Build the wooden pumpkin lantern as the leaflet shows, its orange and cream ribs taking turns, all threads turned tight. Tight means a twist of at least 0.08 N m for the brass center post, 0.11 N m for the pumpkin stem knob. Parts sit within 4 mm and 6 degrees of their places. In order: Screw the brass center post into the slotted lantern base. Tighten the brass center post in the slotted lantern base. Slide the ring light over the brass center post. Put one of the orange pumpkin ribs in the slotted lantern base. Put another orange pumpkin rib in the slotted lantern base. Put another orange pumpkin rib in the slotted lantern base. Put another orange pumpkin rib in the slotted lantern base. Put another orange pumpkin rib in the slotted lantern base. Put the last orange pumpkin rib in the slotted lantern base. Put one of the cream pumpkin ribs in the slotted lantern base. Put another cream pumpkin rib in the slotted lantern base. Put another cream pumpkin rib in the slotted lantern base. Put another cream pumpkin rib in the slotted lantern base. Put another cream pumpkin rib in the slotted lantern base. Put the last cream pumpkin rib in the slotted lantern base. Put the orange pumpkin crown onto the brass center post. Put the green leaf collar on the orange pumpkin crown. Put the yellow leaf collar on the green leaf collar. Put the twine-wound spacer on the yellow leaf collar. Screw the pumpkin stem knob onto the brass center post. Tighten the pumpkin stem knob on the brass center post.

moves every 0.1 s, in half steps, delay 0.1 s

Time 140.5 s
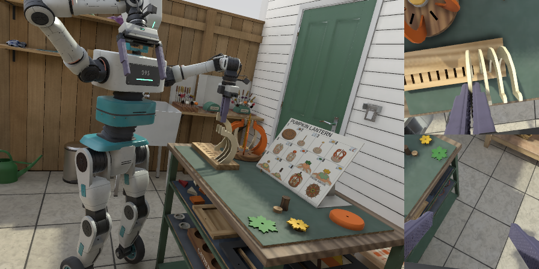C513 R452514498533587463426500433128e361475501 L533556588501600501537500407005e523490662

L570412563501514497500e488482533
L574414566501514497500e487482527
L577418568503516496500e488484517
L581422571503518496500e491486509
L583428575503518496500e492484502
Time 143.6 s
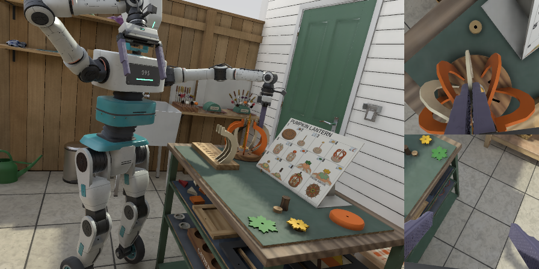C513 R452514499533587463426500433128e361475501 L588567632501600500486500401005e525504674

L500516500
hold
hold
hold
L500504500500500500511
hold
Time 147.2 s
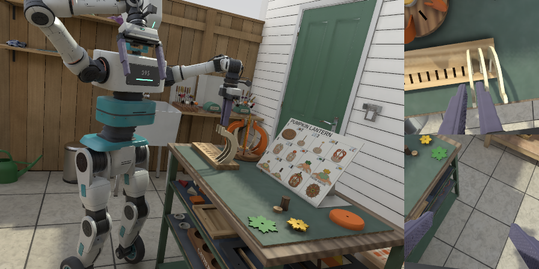C513 R452514498533587463425500433128e361475501 L533561580501600501537500407016e524492654

hold
L503522501
L503542501
L503548501
L501538502
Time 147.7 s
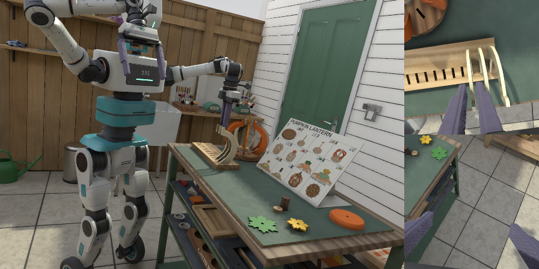C513 R452514499533587463426500433128e361475501 L533565580501600500538500407016e524494655

L500524500
L500512500
hold
hold
L500500500500500500484
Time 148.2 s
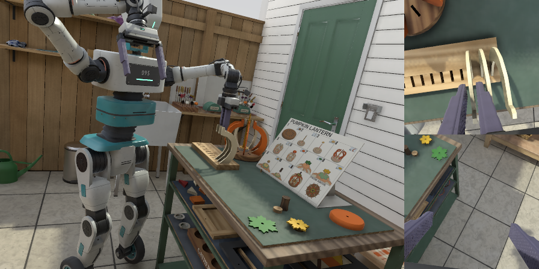C513 R453514499533587463426500433128e361475501 L533571580501600500538500407016e525497655

hold
hold
hold
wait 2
L499480498
L499458498e493478499
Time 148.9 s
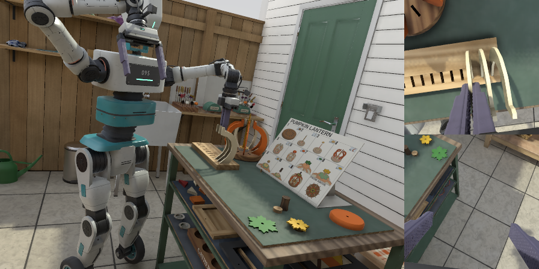C513 R453514499533587463426500433128e361475501 L533571580501600500538500407005e525497655

L500446500e490472498
L500446504500504500500
L498456519500526500500
L501466538502552499500
L501476551502574499500
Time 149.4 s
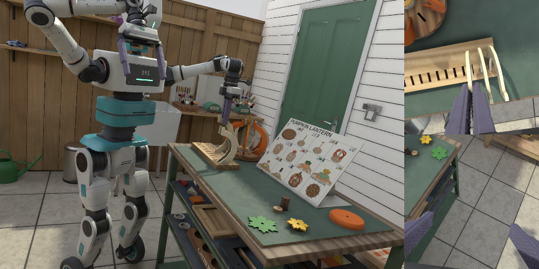C513 R452514498533587463426500433128e361475501 L533559582501600500530499405005e524492657

L501484560501586502500e499510556
L501492564501594502500e498512562
L501496569502598499500
L503498568502600499500
L502500566503600501500
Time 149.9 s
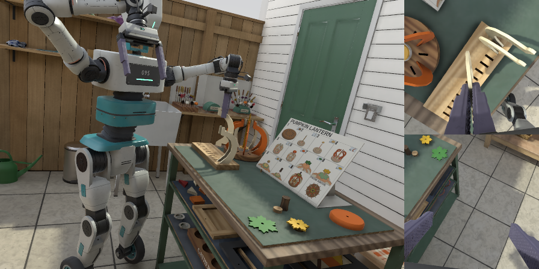C513 R453514499533587463426500433128e361475501 L533555598501600499451500413005e523495673

L503502563503598501500e490522555
L507504562502596499500e486522556
L508504561502594499500e485522550
L512506559502594499500e484524548
L516506554502594499500e485522541
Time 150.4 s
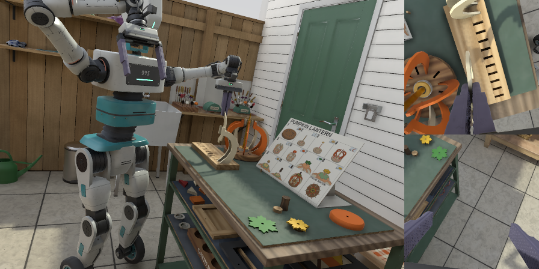C513 R452514499533587463426500433128e361475501 L535555616500600500401500486005e520502688

L519506551502594499500e485520537
L525506545502594499500e488518529
L533508539500596500500e489516523
L541510533500596500500e491512518
L545510531502594499500
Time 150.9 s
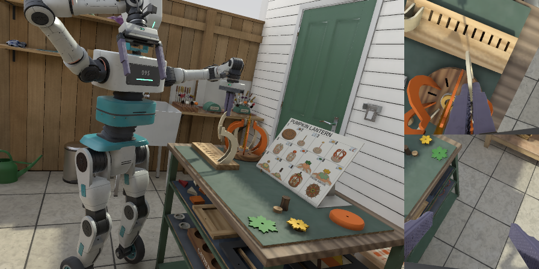C513 R452514499533586463426500433128e361475501 L541557629500600500427500569005e516508698

L547510526502590499500
L545514522500584500500
L540516518500572500500
L534518514499558498500
L521518505499534498500
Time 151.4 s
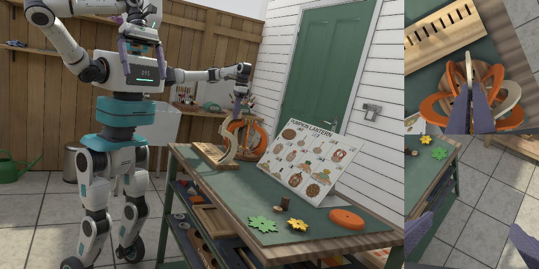C513 R453514499533587463426500433128e361475501 L553561636499600500499500600005e516510699

L507518501
L500512500
hold
hold
hold
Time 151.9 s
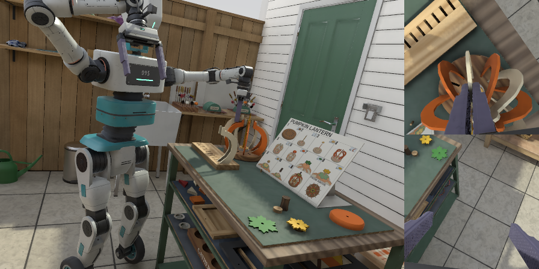C513 R453514499533587463426500433128e361475501 L556564637500600500514500599005e516511699

L499504498
L497510499500502500500
L498516501
L500520500
L500524500
L500524500
